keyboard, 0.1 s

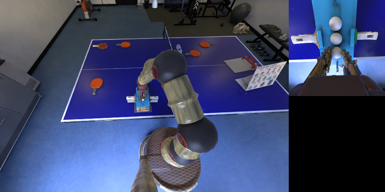R -14 850 451, 0 100 0, 100 0 5, 36. Base. Head -3 60. Camera 1038, 0 87 49, 100 0 0

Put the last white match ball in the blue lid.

> f2 x1
